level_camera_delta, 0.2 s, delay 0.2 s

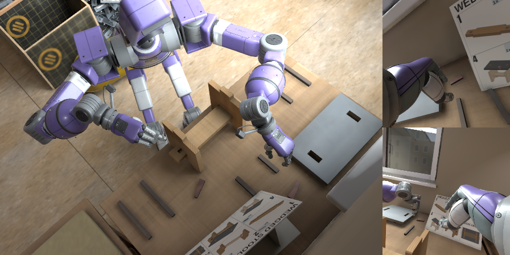R -215 1013 495, 68 73 -2, 55 -53 -65, 17, tips 15 24 125, 15 70 126, 6 43 74, -10 40 66. L 147 1200 476, 0 100 -10, -80 6 59, 21, tips 15 -22 124, 15 -72 125, 6 -43 74, -10 -40 66. Base. Camera 1332, -10 89 45, 99 12 0

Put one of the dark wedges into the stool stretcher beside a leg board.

R553474527497468488499t500500500i500500500m500500500r500500500 L563565453512490500501t500500500i500500500m500500500r500500500
